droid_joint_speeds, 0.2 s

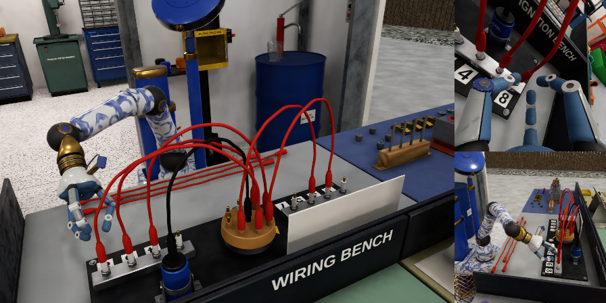R joints 22 24 -34 75 69 62 4, 611 -323 131, 84 8 -54, 17 -98 13, 28, tips 0 -26 146, 16 12 145, -17 12 145. Torso joints 267. Base. Camera 1258 -283 592, -82 36 -45, 42 91 -4

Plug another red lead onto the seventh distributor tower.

[0.02, -0.09, -0.11, -0.21, -0.48, 0.39, -0.07, 0.74, 0.000, 0.005, 0.001, 0.009, 0.001, 0.004, -0.006, 0.001, 0.001, 0.000, 0.000, 0.000, 0.00]
